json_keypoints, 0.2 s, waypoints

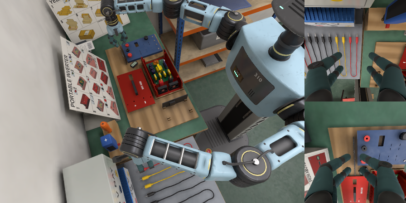R 534 -548 124, -1 3 -100, -100 0 1, 19, tips 19 -18 131, 19 18 131, -19 18 131, -19 -18 131. L 602 116 182, 0 0 -100, 2 -100 0, 60, tips 19 38 131, 19 -38 131, -19 -38 131, -19 37 131. Base. Camera 563 249 896, -9 -43 -90, -94 33 -6
{"right": {"points": [535.5, -551.4, 243.6, 553.8, -548.3, 123.4, 514.5, -548.4, 123.9], "thumb": [18.7, -17.8, 130.9], "index": [18.6, 17.8, 131.3], "middle": [-18.6, 18.0, 131.1], "ring": [-18.6, -18.0, 131.2]}, "left": {"points": [601.5, 115.4, 301.9, 602.5, 75.6, 181.7, 601.0, 156.0, 182.1], "thumb": [18.6, 38.3, 131.3], "index": [18.6, -38.3, 130.9], "middle": [-18.6, -37.7, 131.1], "ring": [-18.6, 37.4, 130.7]}, "base": [0.0, 0.0, 0.000]}

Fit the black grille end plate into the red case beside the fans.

{"right": {"points": [539.6, -558.8, 222.4, 559.4, -557.6, 102.4, 519.6, -558.8, 102.4], "thumb": [18.7, -18.4, 131.2], "index": [18.6, 18.0, 131.3], "middle": [-18.6, 17.9, 131.6], "ring": [-18.6, -18.1, 130.7]}, "left": {"points": [601.5, 115.7, 301.9, 602.2, 75.8, 181.9, 600.8, 156.0, 182.0], "thumb": [18.6, 38.1, 131.3], "index": [18.6, -38.3, 130.6], "middle": [-18.6, -37.9, 131.1], "ring": [-18.6, 37.0, 130.7]}, "base": [0.1, 0.0, 0.000]}
